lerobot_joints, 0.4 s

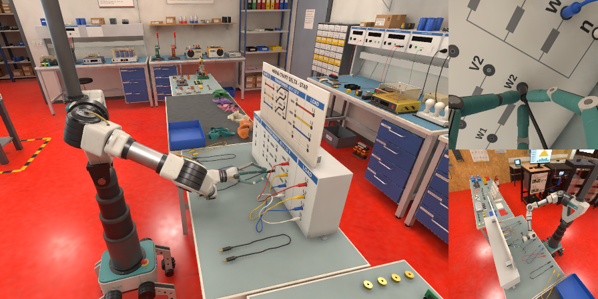R joints 69 26 -124 81 -31 -77 -44, 758 -101 905, 100 -6 -3, -3 1 -100, 10, tips 0 -11 200, 10 6 199, -10 6 200. Torso joints 393. Base. Camera 270 -1081 1619, 24 85 -48, 96 -28 -1
{"j1.pos": 68.6, "j2.pos": 26.3, "j3.pos": -124.4, "j4.pos": 81.3, "j5.pos": -30.6, "j6.pos": -76.7, "j7.pos": -43.9, "grip.pos": 6, "thumb_x.pos": 0.0, "thumb_y.pos": -11.3, "thumb_z.pos": 199.5, "index_x.pos": 10.0, "index_y.pos": 5.6, "index_z.pos": 199.5, "middle_x.pos": -10.1, "middle_y.pos": 5.6, "middle_z.pos": 199.6, "t1.pos": 393.4, "forward.pos": 0.0, "left.pos": 0.0, "turn_left.pos": 0.0}

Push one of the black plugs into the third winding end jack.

{"j1.pos": 69.0, "j2.pos": 26.1, "j3.pos": -124.1, "j4.pos": 80.3, "j5.pos": -30.3, "j6.pos": -75.6, "j7.pos": -43.8, "grip.pos": 0, "thumb_x.pos": 0.0, "thumb_y.pos": -2.6, "thumb_z.pos": 199.5, "index_x.pos": 8.3, "index_y.pos": 4.5, "index_z.pos": 198.8, "middle_x.pos": -6.6, "middle_y.pos": 4.5, "middle_z.pos": 199.9, "t1.pos": 393.4, "forward.pos": 0.0, "left.pos": 0.2, "turn_left.pos": 0.0}
